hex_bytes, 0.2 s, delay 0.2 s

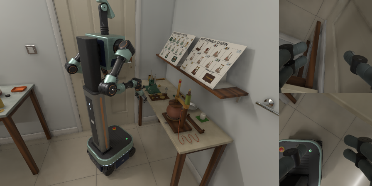R 40 709 1155, 23 93 29, 78 0 -63, 54, tips 0 -37 146, 12 35 146, -12 35 146. L -317 709 1503, 29 93 24, -65 1 76, 54, tips 0 36 146, 12 -35 146, -12 -35 147. Base. Camera 758, 1 48 88, 100 -3 0

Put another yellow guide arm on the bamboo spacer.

80080080080080080091C80080080080080080080080080080080080080080080092580080080080080080080080080089586D945
